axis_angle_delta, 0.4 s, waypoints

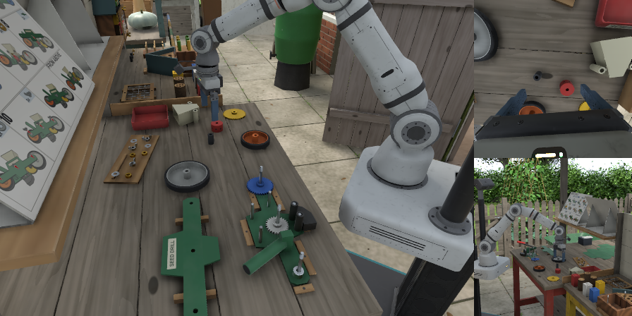R 653 93 106, 0 0 -100, 77 -63 0, 110. Base. Camera 101 865 568, 41 -71 -57, -87 -50 0

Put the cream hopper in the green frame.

position: 13.7 -8.3 -1.5; rotation: -0.08 -0.15 0.99 3.0
